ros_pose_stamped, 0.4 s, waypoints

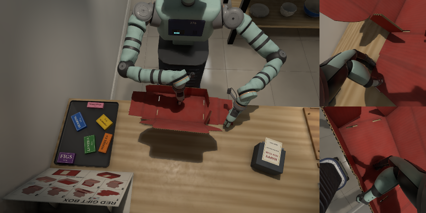R 403 -20 904, -57 -19 -80, 76 23 -60, 81, tips 13 -7 103, 18 89 104, 4 89 106. L 534 251 876, -10 5 -99, -90 43 11, 33, tips 13 -18 104, 17 -65 106, 3 -62 105. Base. Camera 980 -50 1924, -43 -6 -90, -8 100 -3
right_pose: {position: {x: 0.4028, y: -0.0197, z: 0.9036}, orientation: {x: -0.561, y: -0.764, z: 0.261, w: 0.184}}
right_gripper: {position: 0.0806}
right_thumb: {thumb_x: 0.0132, thumb_y: -0.0070, thumb_z: 0.1026}
right_index: {index_x: 0.0179, index_y: 0.0887, index_z: 0.1044}
right_middle: {middle_x: 0.0037, middle_y: 0.0890, middle_z: 0.1056}
left_pose: {position: {x: 0.5342, y: 0.2513, z: 0.8763}, orientation: {x: 0.533, y: -0.844, z: -0.050, w: 0.029}}
left_gripper: {position: 0.0331}
left_thumb: {thumb_x: 0.0130, thumb_y: -0.0179, thumb_z: 0.1045}
left_index: {index_x: 0.0174, index_y: -0.0654, index_z: 0.1058}
left_middle: {middle_x: 0.0033, middle_y: -0.0617, middle_z: 0.1050}
base: {forward: 0.0000, left: 0.0000, turn_left: 0.000}

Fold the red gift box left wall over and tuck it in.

right_pose: {position: {x: 0.4028, y: -0.0215, z: 0.8974}, orientation: {x: -0.551, y: -0.766, z: 0.270, w: 0.192}}
right_thumb: {thumb_x: 0.0121, thumb_y: -0.0058, thumb_z: 0.1027}
right_index: {index_x: 0.0178, index_y: 0.0882, index_z: 0.1042}
right_middle: {middle_x: 0.0045, middle_y: 0.1089, middle_z: 0.1001}
left_pose: {position: {x: 0.5338, y: 0.2528, z: 0.9012}, orientation: {x: 0.541, y: -0.839, z: -0.052, w: 0.033}}
left_gripper: {position: 0.0282}
left_thumb: {thumb_x: 0.0125, thumb_y: -0.0178, thumb_z: 0.1045}
left_index: {index_x: 0.0179, index_y: -0.0561, index_z: 0.1046}
left_middle: {middle_x: 0.0034, middle_y: -0.0610, middle_z: 0.1049}
base: {forward: 0.0001, left: 0.0000, turn_left: 0.000}
